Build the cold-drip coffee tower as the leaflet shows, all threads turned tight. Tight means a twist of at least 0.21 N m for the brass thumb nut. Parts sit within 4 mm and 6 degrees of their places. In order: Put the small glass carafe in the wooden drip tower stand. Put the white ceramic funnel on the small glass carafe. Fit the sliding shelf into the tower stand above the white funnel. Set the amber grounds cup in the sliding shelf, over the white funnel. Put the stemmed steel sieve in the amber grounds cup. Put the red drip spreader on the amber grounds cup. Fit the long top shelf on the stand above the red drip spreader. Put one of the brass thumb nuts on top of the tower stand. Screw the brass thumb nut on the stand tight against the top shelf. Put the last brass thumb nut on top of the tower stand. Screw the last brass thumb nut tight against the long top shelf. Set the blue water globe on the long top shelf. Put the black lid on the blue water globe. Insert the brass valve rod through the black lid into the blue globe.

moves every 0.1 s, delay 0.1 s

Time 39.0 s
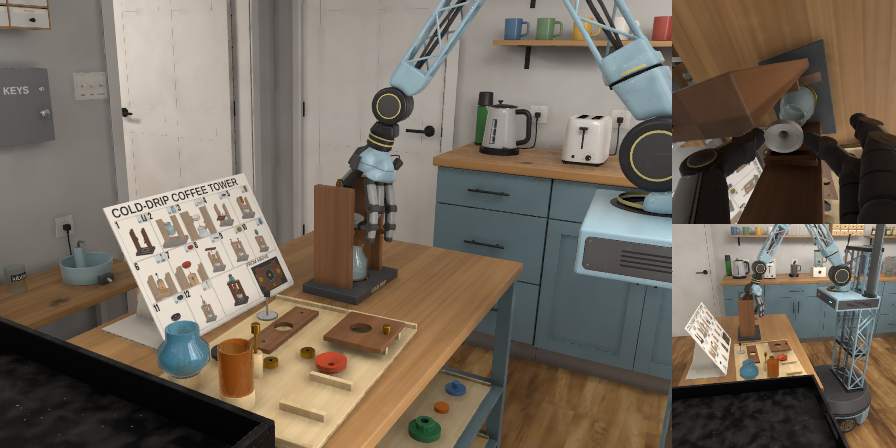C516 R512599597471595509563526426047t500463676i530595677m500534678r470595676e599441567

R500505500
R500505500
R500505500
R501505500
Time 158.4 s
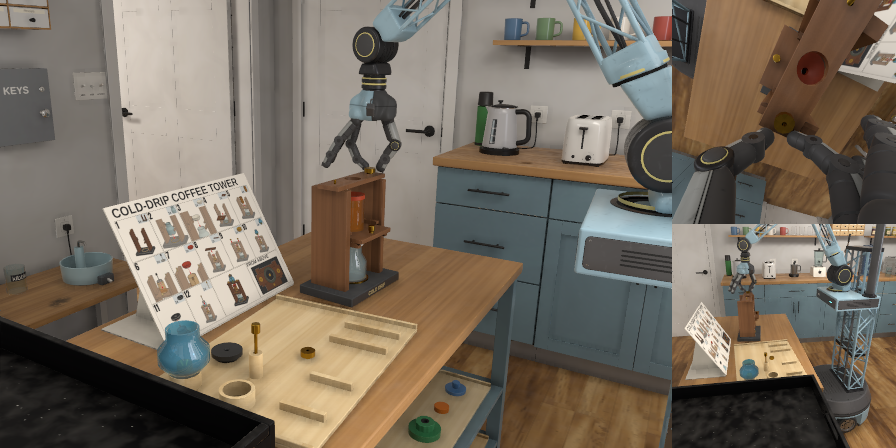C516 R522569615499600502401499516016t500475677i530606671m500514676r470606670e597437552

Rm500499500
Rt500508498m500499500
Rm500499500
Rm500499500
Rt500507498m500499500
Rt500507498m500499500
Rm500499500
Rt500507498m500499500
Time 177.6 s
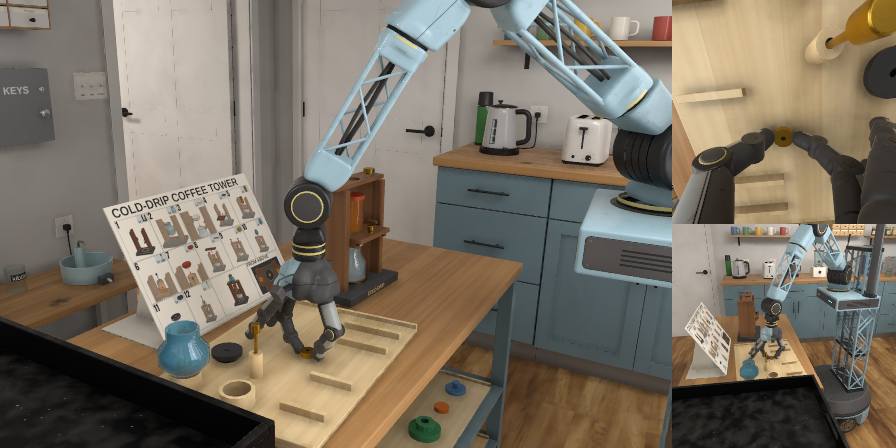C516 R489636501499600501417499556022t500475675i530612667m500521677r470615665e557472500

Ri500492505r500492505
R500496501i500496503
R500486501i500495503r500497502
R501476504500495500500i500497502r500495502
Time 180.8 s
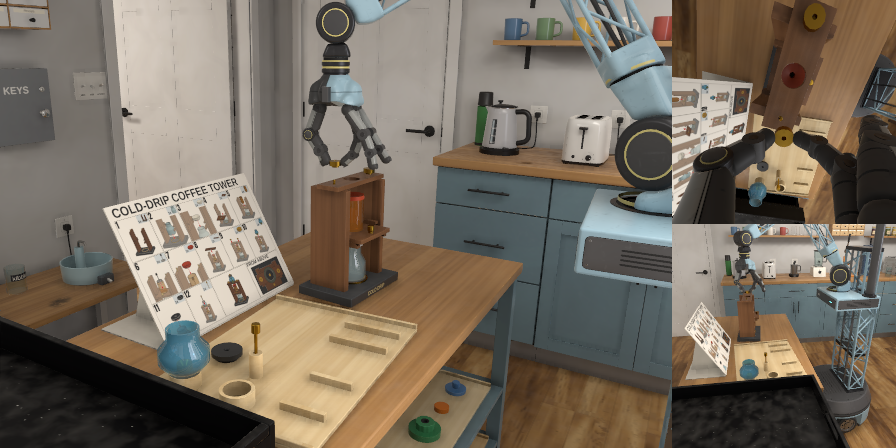C516 R500559577501600499596498471022t500476676i530606671m500522678r470594676e604441573

R501498504500494500500
R500499501
hold
hold
R500501500
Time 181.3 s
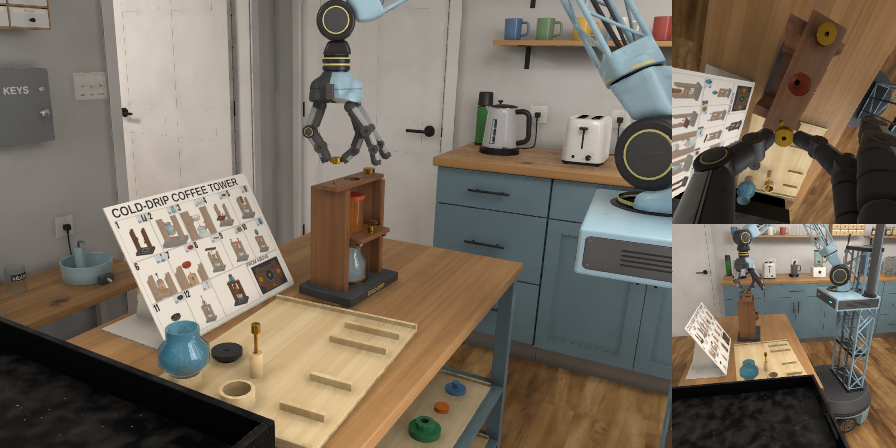C516 R500558579501600499598498479022t500476676i530606671m500522678r470594676e605441575

R499502500
R498504500
R497505499
R498505499
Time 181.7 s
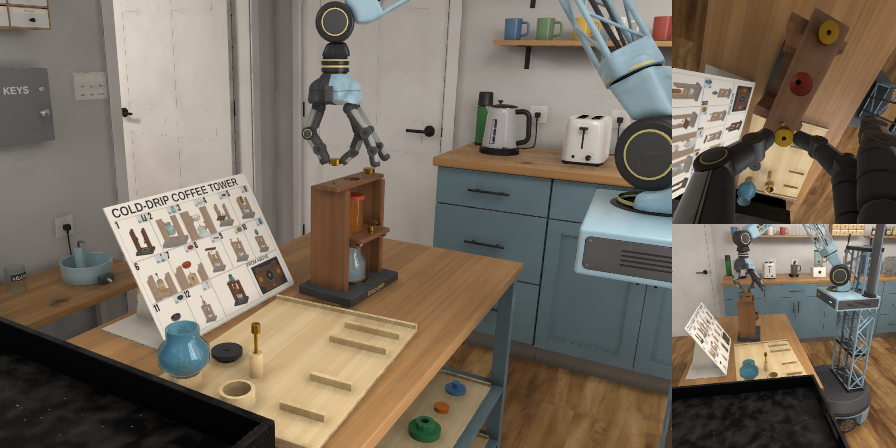C516 R500559579501600499598498479022t500476676i530606671m500522678r470594676e604442575

R499505500
R500505500
R500506500
R500506499
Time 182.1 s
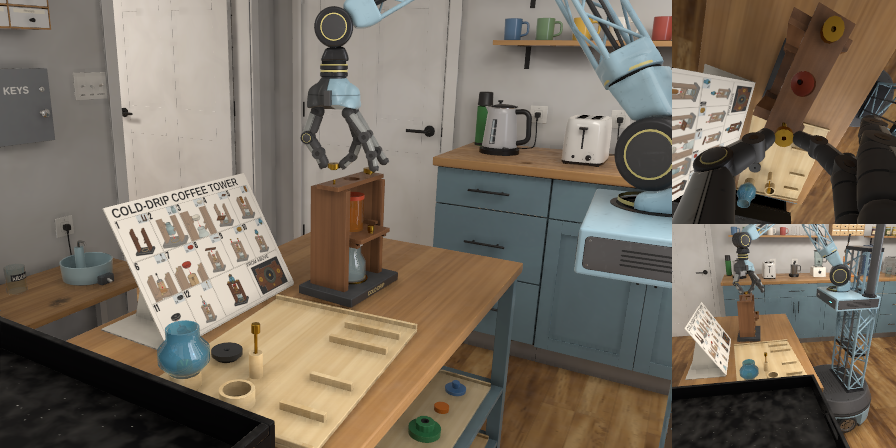C516 R499562579501600499598498479022t500476676i530606671m500522678r470594676e603443576

R500505500
R500505500
R500505500
R500506500
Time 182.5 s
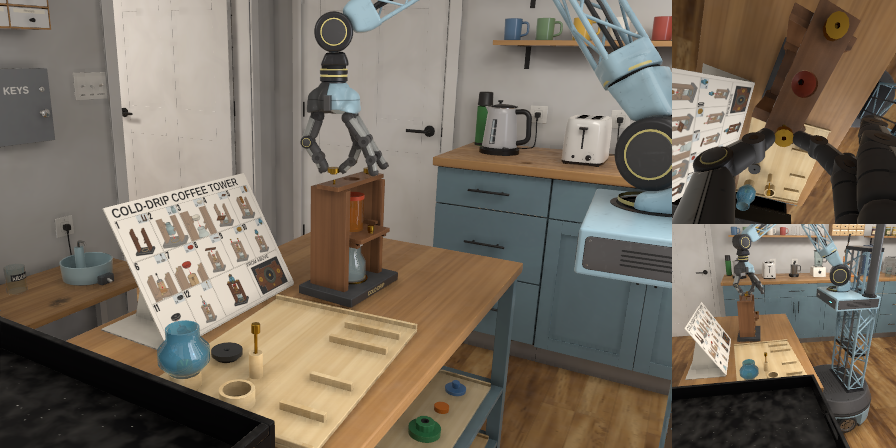C516 R499564579501600499598498479022t500476676i530606671m500522678r470594676e602443577

R500505500
R500505500
R500505500
R500506500
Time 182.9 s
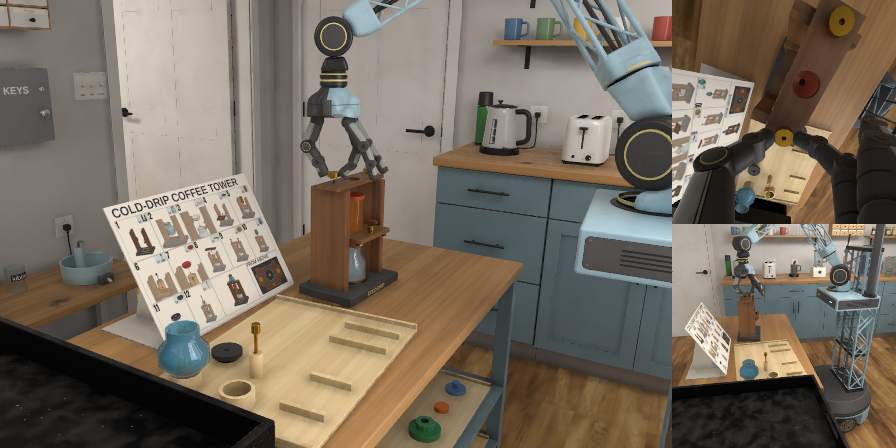C516 R499566579501600499598498479022t500476676i530606671m500522678r470594676e601444577

R500506500
R500506500
R500499500
Rm500488496
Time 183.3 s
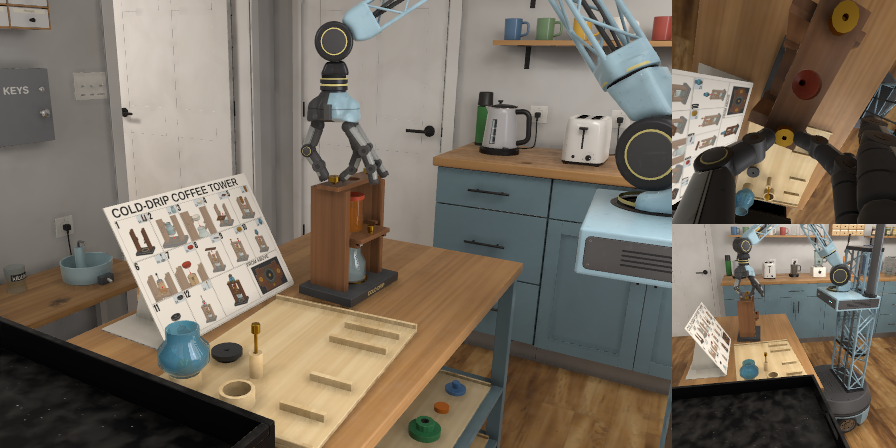C516 R499569579502600499598498479022t500477676i530606671m500522678r470594676e600445578

Rt500506498m500487496
Rm500486496
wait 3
R499500500
R499501500
R499502500
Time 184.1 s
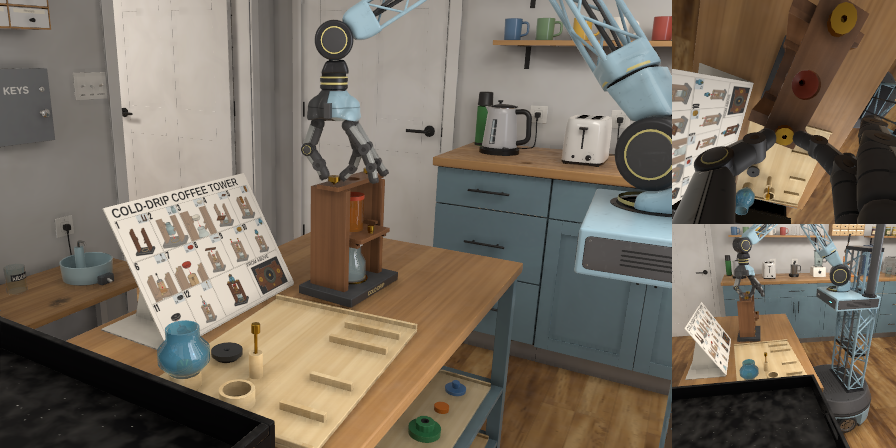C516 R499568579502600499598498479022t500477676i530606671m500522678r470594676e601445578

R499503500
hold
hold
R500501500
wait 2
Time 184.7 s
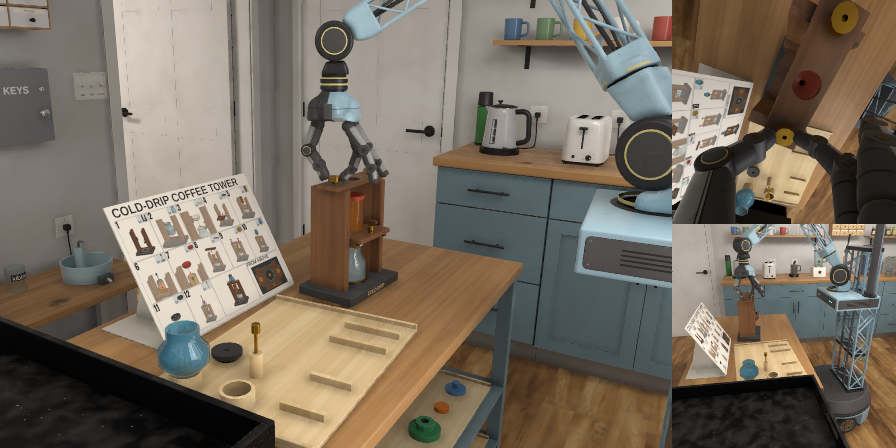C516 R499568579501600499598499479022t500477675i530606671m500522678r470594676e600445578

R500500500
hold
R499500500
hold
R499499500
R500500500
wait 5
R499500500
R499501500m500486494
hold
hold
hold
R499500500500506500500t500505499m500487496
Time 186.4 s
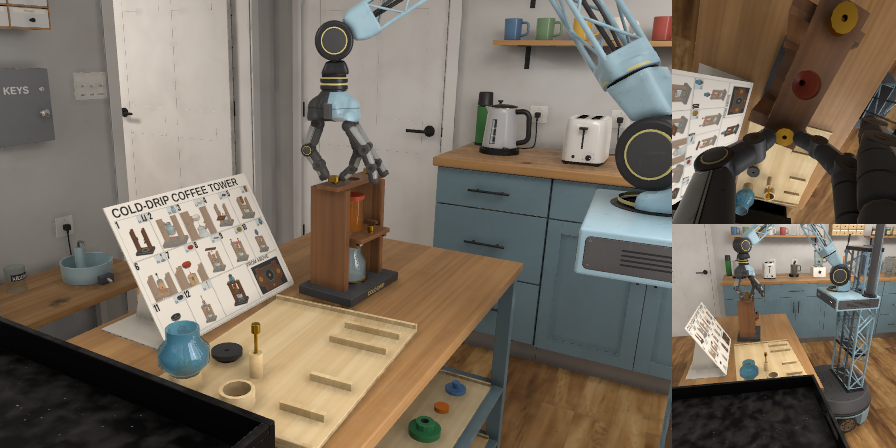C516 R499568579501600499598498479022t500477675i530606671m500522678r470594676e600445578

R499500500500515500500t500504499m500488496
R499500500500525500500t500503499m500489496
R500501500500534500500m500490497r500502500
R500501500500542500500t500502499i500503498r500503499
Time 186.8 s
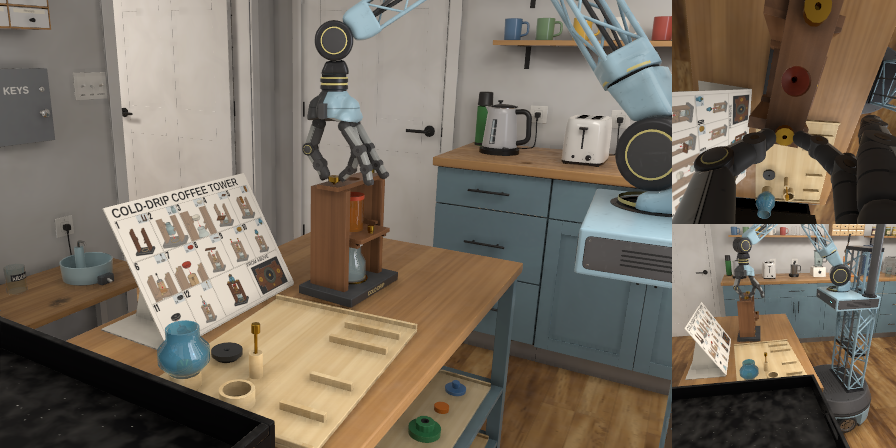C516 R499568579501600499589498454022t500477676i530606671m500522678r470594676e600444576

R499500500500547500500i500504497m500491497r500504498
R499500500500548500500i500505497r500504498
R499501499500547499500r500505498
R499500499500546499500i500505497r500504498
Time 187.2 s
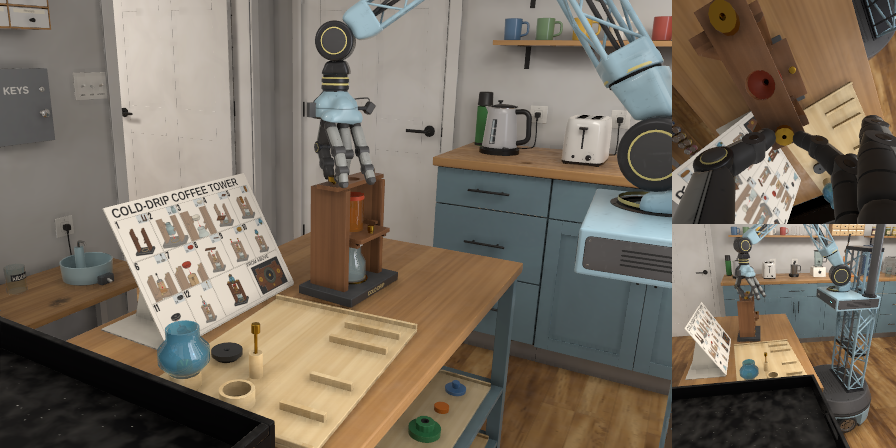C516 R499568579500600498541498409022t500476675i530608670m500522678r470599674e599441569

R499500499500546500500m500492498r500503498
R500501500500547500500i500502498r500502499
R500501500500547500500m500493498r500503499
R499501500500546500500
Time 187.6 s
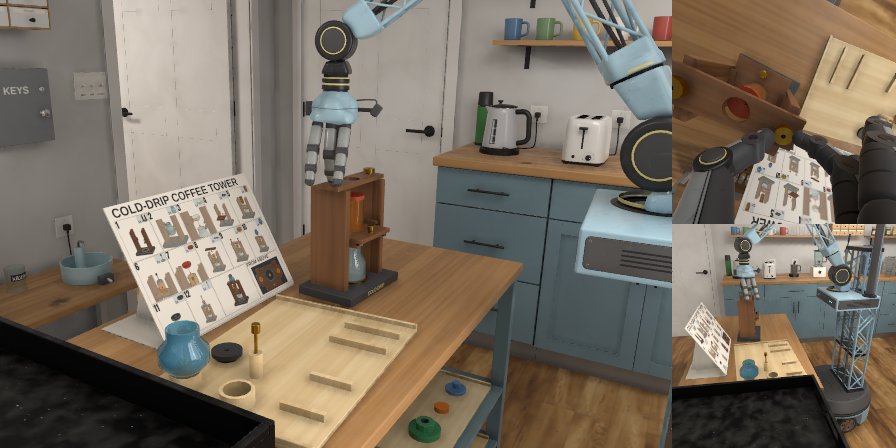C516 R499568579499600498474498404022t500475676i530609669m500521678r470603672e598440562

R499501500500546500500
R499501500500546500500
R499501499500546500500
R499501499500546500500
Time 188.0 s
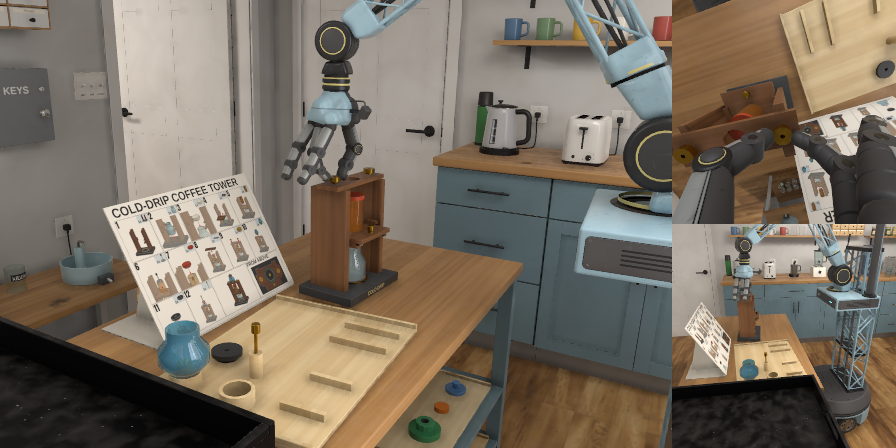C516 R499568579498600500419498441022t500475676i530607671m500520677r470605672e596439556

R499501499500546500500
R499501500500546500500t500505499i500507495m500496498r500500499
R499501500500547500500
R499501499500547500500
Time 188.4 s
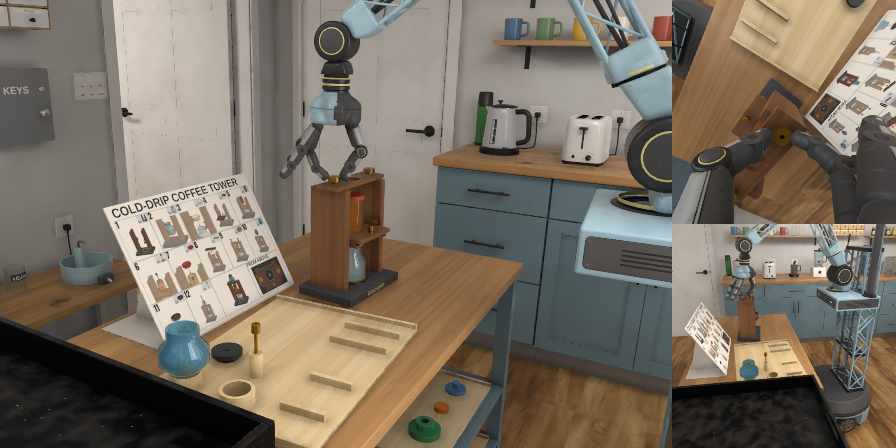C516 R499568579499600501400498506022t500474676i530608670m500520677r470604672e595438550

R499501499500546500500
R499501499500546500500m500496499r500501500
R499501499500546500500
R498501499500546500500
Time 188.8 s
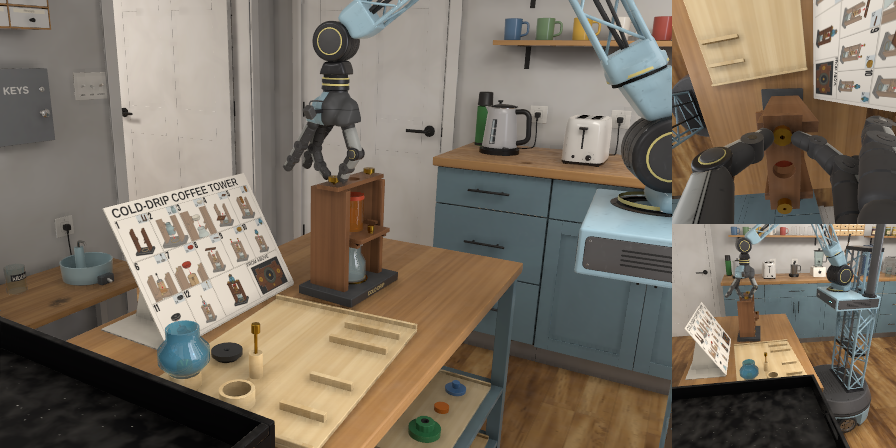C516 R499568579500600502426499568023t500474676i530610669m500520677r470605671e592438544

R498501500500546500500
R498501500500546500500
R499501500500546500500
R499501500500546500500
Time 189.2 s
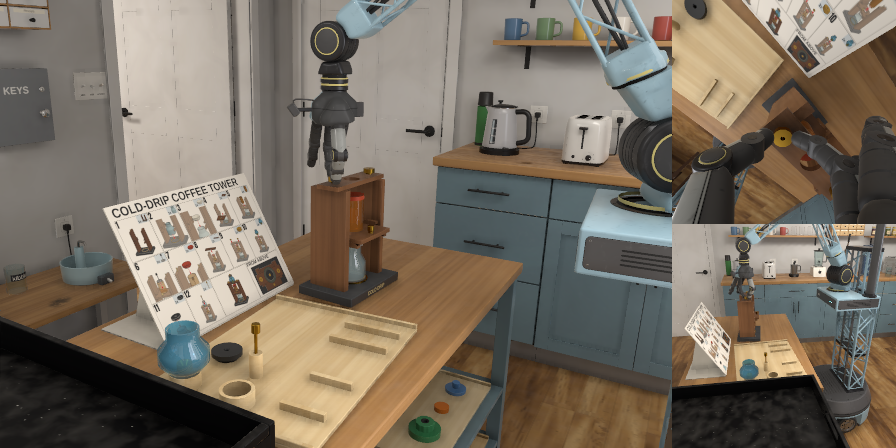C516 R499568579501600501485499599023t500475676i530610669m500520677r470605671e590439539

R499501500500547500500
R499501500500547500500
R500501500500546500500
R501501500500546500500
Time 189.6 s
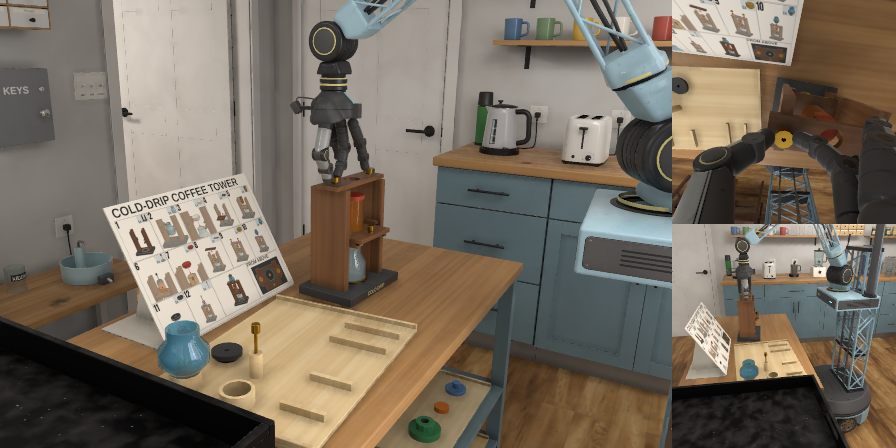C516 R499568579501600501551499586022t500476676i530610669m500522677r470605671e587440533

R501501499500547499500
R500501499500548499500
R500501499500548500500
R500501498500548500500
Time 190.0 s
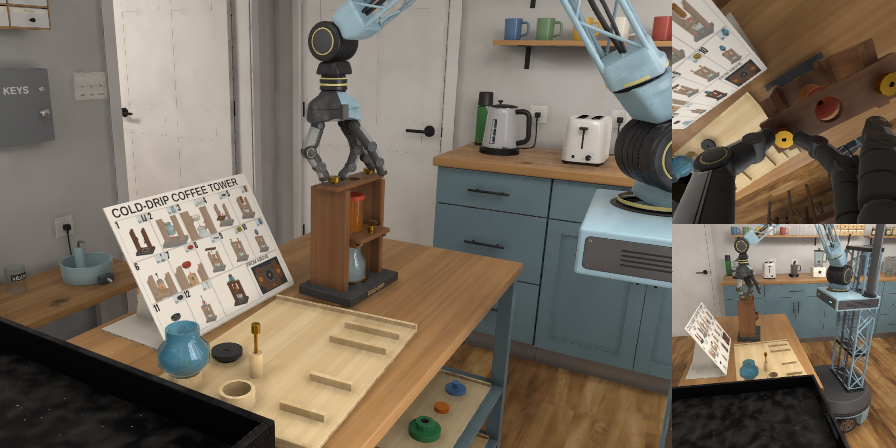C516 R499568579502600500595499533023t500476676i530610669m500522678r470605671e585442528

R500501498500544500500
R499501498500538499500
R499501498500532500500
R499501498500527500500e492507485
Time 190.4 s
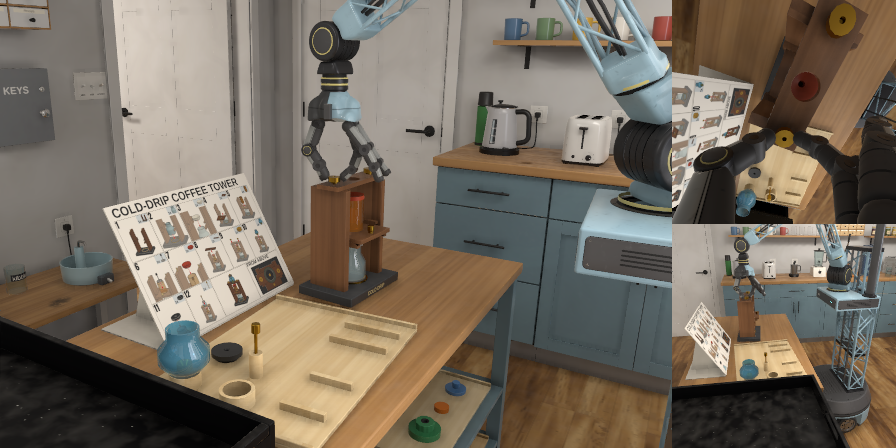C516 R500568579501600499596498472023t500477676i530610669m500523678r470605671e582444522

R499501498500517500500m500492498
R498501498500507500500
hold
hold
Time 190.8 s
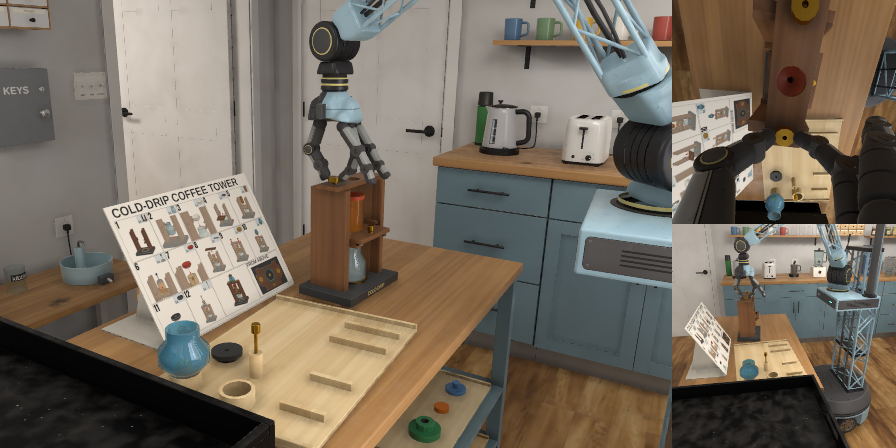C516 R499568579501600499588499452023t500477676i530610669m500523678r470605671e581445517

R500500500500500500500
hold
hold
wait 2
R500500500500500500500
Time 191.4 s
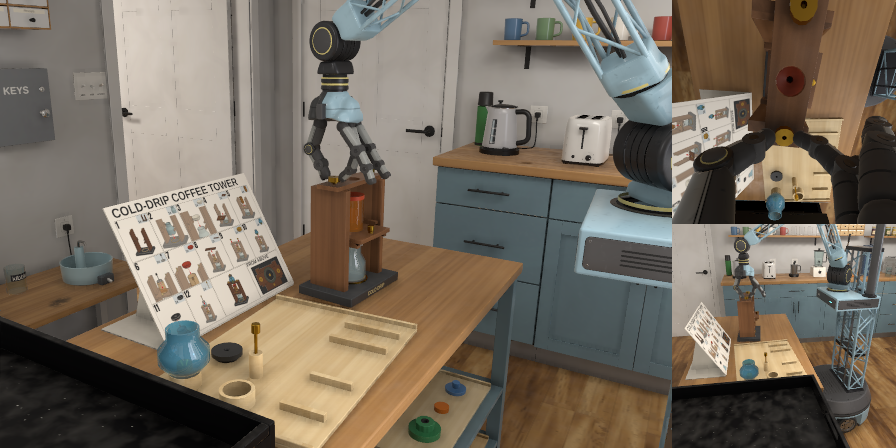C516 R500568579501600499588499452023t500476676i530610669m500522678r470605671e581445517

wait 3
R499501500500498500500t500502500i500502499m500495499
R498501500500496500500t500501500i500501500m500499500
R498501500500493500500t500499500m500501500
R499501500500489500500
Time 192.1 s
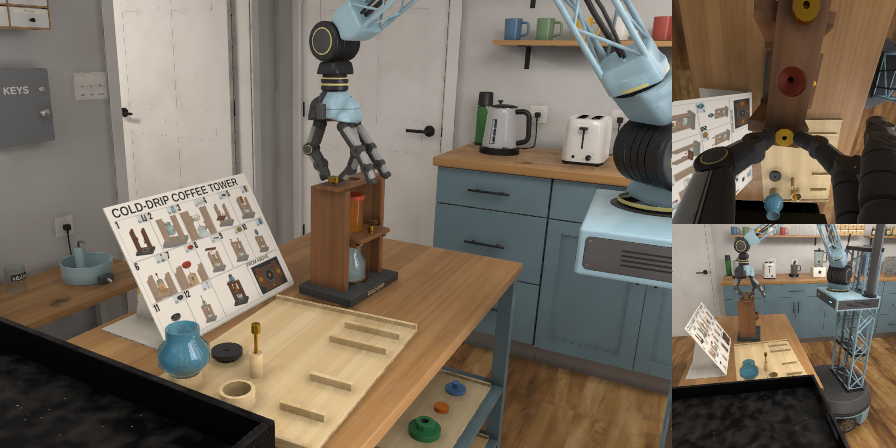C516 R499568579501600499589499454023t500476676i530611668m500523678r470605671e581445517

R500500500500480500500t500498500
R500499500500470500500t500498500m500500499
R500499501500461500500t500495500m500504500
R500499501500455500500t500495500i500507495m500505500r500509494
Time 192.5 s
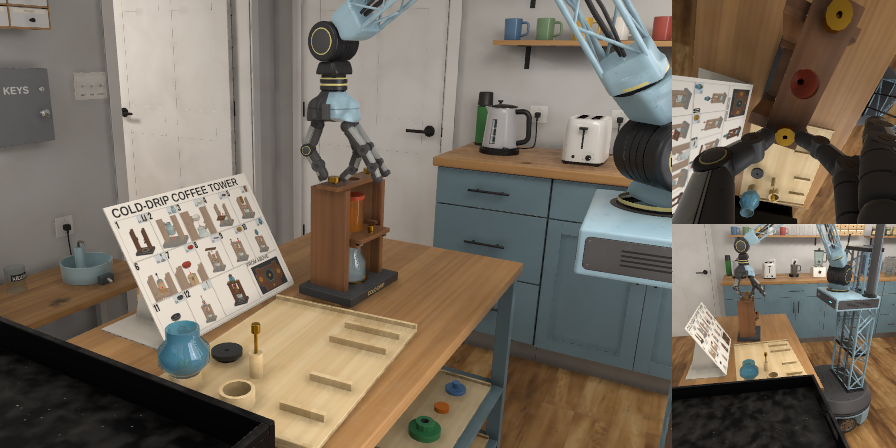C516 R499568579502600500598498481027t500475676i530610669m500525678r470605671e582444520

R500499500500452500500r500514491
R500499500500451501500t500497500m500502500r500515490
R500500500500452500500i500505496r500511492
R500500500500453500500i500505496m500499500r500506495
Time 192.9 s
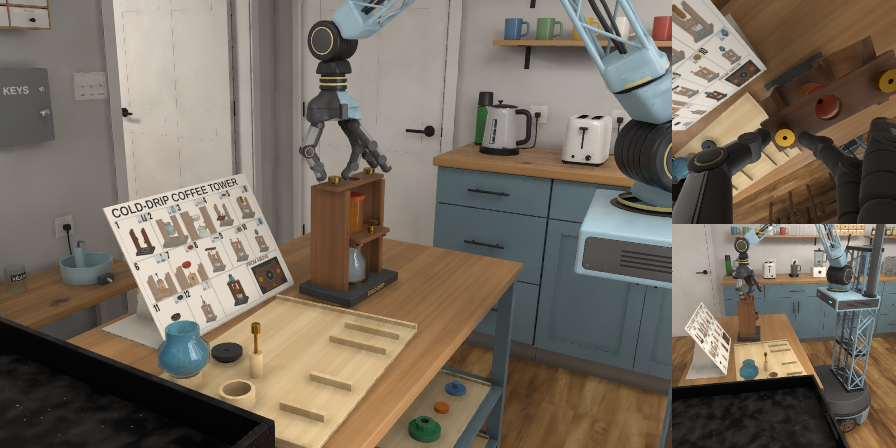C516 R499568579502600501588498548036t500470676i530615665m500529678r470618663e585442527

R500499500499454500500i500505496
R501499500499454500500i500505496r500502498
R500500501500454500500i500505495
R500500500500454501500i500505496
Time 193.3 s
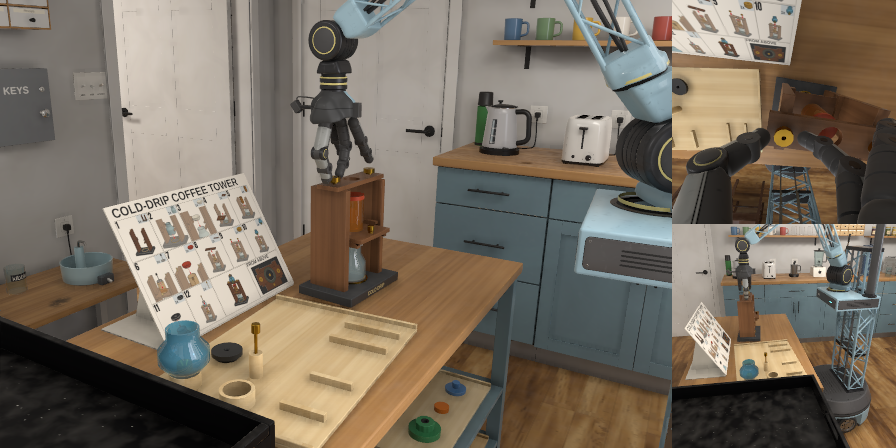C516 R499568579501600501537498593036t500469676i530620661m500529678r470623658e588440533

R500500500500454501500i500504496r500503497
R501499500500454500500
R500500500500454500500i500505496
R500500500500454500500i500503497r500504496
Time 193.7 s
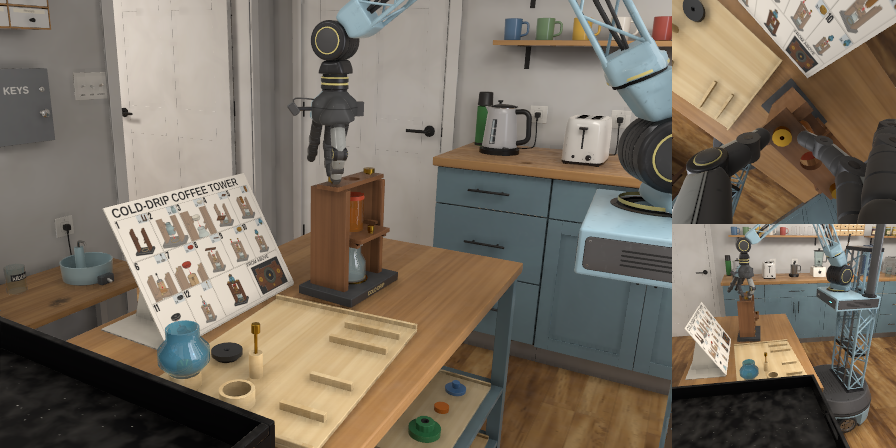C516 R499568579500600502479498598036t500469676i530621660m500528678r470622660e590439539

R501500500500454500500i500504496
R500500500500454500500i500501499
R500500500500454500500r500504496
R500500500500455500500
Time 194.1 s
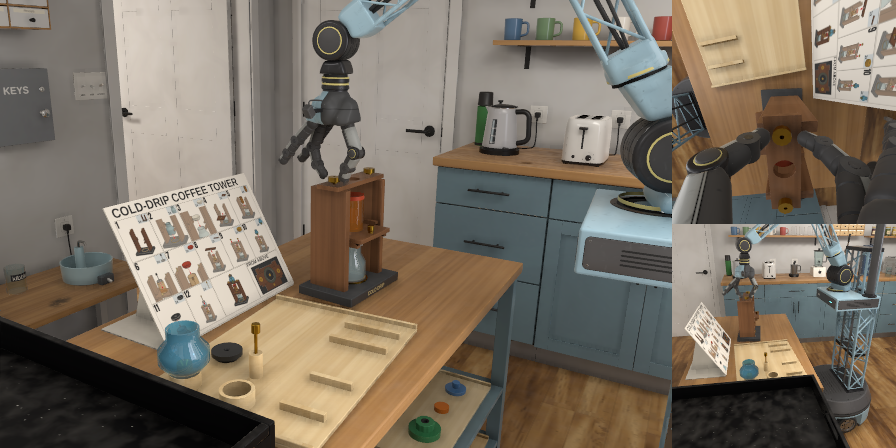C516 R499568579499600502417498555036t500469676i530625657m500528678r470622659e593438544

R501499500500456500500
R500499500499456500500
R500500500499456500500
R500500500500455500500
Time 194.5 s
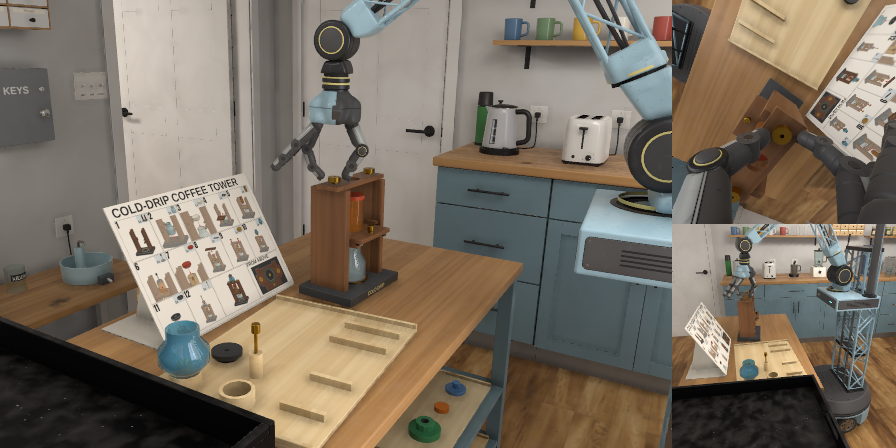C516 R499568579499600501400499492036t500469676i530625657m500528678r470622659e595438550

R500500500500454500500
R500500499500454500500
R500501500500454500500
R501500500500454500500
